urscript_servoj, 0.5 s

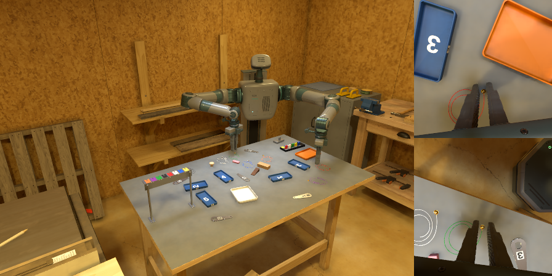R joints 105 56 -109 123 -87 80 -150, 502 -290 31, 0 0 -100, -58 82 0, 18. L joints 94 26 -100 69 96 -83 100, 743 199 12, 0 0 -100, -84 54 0, 15. Torso joints 592. Base. Camera 2316 -658 909, -91 9 -39, 11 99 -3
servoj([1.8387, 0.9737, -1.9048, 2.1458, -1.5104, 1.3982, -2.6149]) # right
rq_move(220) # right
servoj([1.6404, 0.4549, -1.7528, 1.2023, 1.6770, -1.4499, 1.7372]) # left
rq_move(225) # left
set_torso([0.592])
set_base([0.000, 0.000, 0.0000])

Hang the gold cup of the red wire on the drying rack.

servoj([1.8014, 0.9697, -1.9244, 2.1439, -1.5537, 1.3639, -2.6084]) # right
rq_move(226) # right
servoj([1.6367, 0.4524, -1.7538, 1.1970, 1.6773, -1.4490, 1.7341]) # left
set_torso([0.591])
set_base([0.000, 0.000, -0.0001])
